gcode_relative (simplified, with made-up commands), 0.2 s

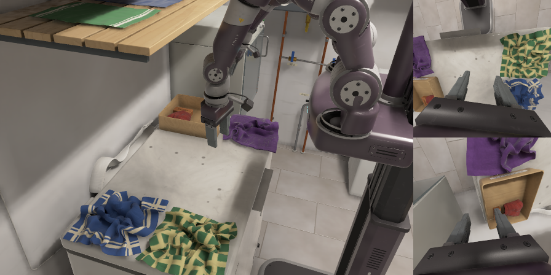R 533 -452 207, 26 14 -95, -4 99 14, 54. L 384 167 268, -3 -13 -99, 25 96 -13, 55. Base. Camera 142 979 812, 27 -79 -54, -94 -34 2

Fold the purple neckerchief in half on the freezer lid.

T1 G91 G1 X-21.9 Y-11.4 Z-8.3 A1.7 B0.9 C0.5 S53.9
T2 G91 G1 X-9.1 Y-34.9 Z-15.9 A-1.8 B0.5 C0.8 S54.8
